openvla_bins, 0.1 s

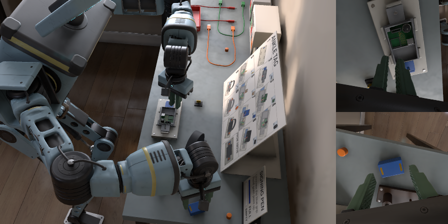R 83 258 1110, 1 67 75, -95 23 -19, 58. L 25 -30 1341, 0 67 74, -81 -43 39, 13. Base. Camera 1054, 0 -67 -74

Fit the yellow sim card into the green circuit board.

128 128 128 128 128 128 134 138 122 133 128 153 154 27 128 128 128
